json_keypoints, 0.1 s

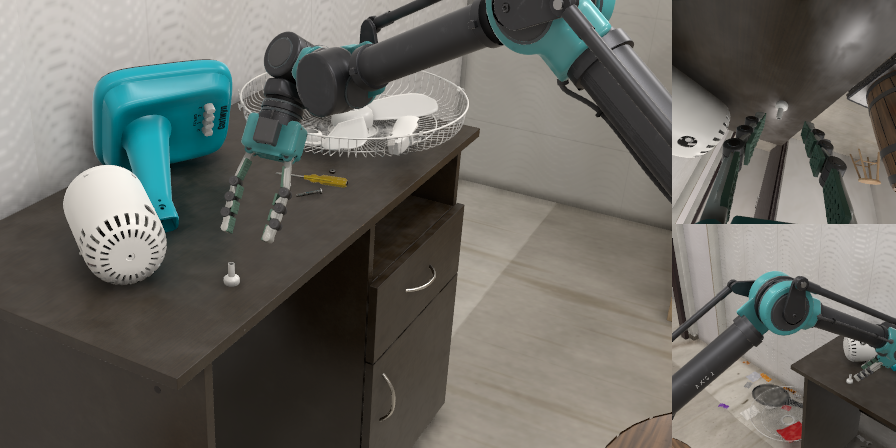R 963 -173 76, -6 60 -80, -98 -17 -6, 52. Camera 266 836 712, 43 -78 -46, -87 -49 3
{"arm": {"points": [970.4, -244.8, 172.3, 998.6, -167.1, 78.1, 927.7, -179.6, 74.2]}}

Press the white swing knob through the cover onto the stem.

{"arm": {"points": [967.6, -251.6, 161.3, 1000.2, -168.9, 73.1, 928.3, -173.7, 71.5]}}
